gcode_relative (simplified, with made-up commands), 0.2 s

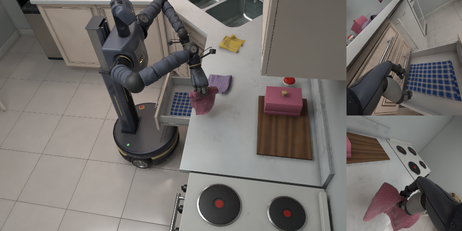R 566 -341 1081, 2 -5 -100, 48 -88 5, 6, tips 18 31 125, 26 52 126, 7 51 126, -10 43 56, -22 42 51. L 366 227 748, 3 -4 -100, -58 82 -5, 41, tips 15 -19 124, 24 -75 126, 6 -75 125, -10 -40 66, -22 -39 60. Base. Camera 765 -1379 2196, -22 60 -77, 97 21 -11

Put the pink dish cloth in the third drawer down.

T1 G91 G1 X-9.1 Y13.6 Z0.5 A0.1 B-0.4 C2.9 S0.5
T2 G91 G1 X0.0 Y0.0 Z0.0 A0.0 B0.0 C0.0 S41.2
